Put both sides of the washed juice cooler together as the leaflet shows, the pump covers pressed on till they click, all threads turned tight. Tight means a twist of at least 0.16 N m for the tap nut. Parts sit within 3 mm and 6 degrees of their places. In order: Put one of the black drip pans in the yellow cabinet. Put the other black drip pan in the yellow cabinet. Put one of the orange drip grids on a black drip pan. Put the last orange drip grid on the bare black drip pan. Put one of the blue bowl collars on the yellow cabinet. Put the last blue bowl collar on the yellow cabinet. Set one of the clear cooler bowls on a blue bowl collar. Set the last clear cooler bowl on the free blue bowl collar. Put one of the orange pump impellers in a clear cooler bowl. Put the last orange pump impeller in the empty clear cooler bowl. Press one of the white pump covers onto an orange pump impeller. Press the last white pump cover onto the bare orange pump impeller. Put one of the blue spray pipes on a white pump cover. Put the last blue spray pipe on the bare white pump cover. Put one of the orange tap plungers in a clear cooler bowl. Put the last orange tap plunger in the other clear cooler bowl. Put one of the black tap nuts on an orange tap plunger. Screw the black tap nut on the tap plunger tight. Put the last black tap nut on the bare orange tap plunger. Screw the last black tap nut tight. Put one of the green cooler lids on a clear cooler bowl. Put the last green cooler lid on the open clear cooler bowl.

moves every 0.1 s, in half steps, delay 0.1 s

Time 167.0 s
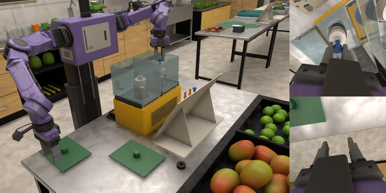C527 R406648421500600500576499435054e366563489 L518603556499600500401499484042e526543639

L500488500
L499470502e497492500
L502448501e493482505
L505428504e489472506
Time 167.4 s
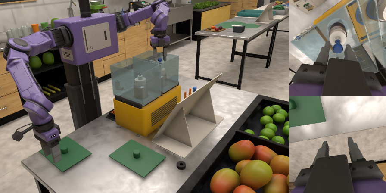C527 R406648421500600500576500435054e366563489 L518601556499600500401499484042e525542639

L517424514e491472516
L530432529e495478530
L555450550e502490549
L579470571e509504566
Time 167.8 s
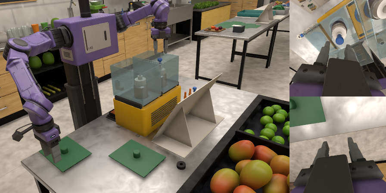C527 R406648421500600500576499435054e366563489 L521590558499600500401499484042e525538643

L596496585e514520576
L606520591e514532581
L604546587501500498500e515544574
L598568579e515552563
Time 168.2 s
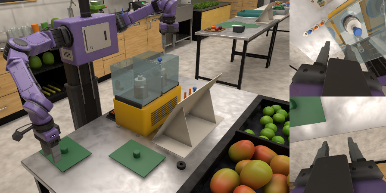C527 R406648421500600500576499435054e366563489 L536589570499600500401499484042e527542655

L590588570
L584604562
L578614557
L575618554
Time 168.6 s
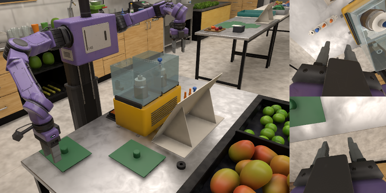C527 R406648421500600500576499435054e366563489 L550603581499600500401499484042e529551662

L572620551e506558526
L570620550e506560521
L570622550
L570622550
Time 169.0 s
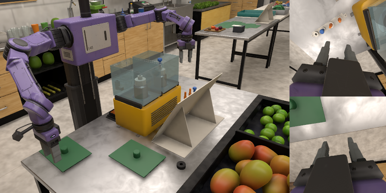C527 R406648421500600500576499435054e366563489 L561622588499600500401499485042e530560666

L568624550
L564624548
L558618542
L551608536e502544486
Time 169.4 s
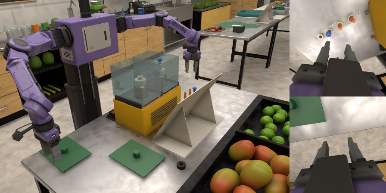C527 R406648421500600500576499435054e366563489 L572641596499600501401499484042e531567665

L539590526e500544487
L527572518e499532489
L516548509e500522487
L507526504e500510494
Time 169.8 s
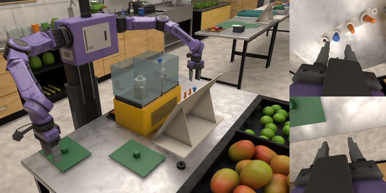C527 R406648421500600500576500435054e366563489 L578655600499600500401499484042e531572663

hold
hold
hold
hold
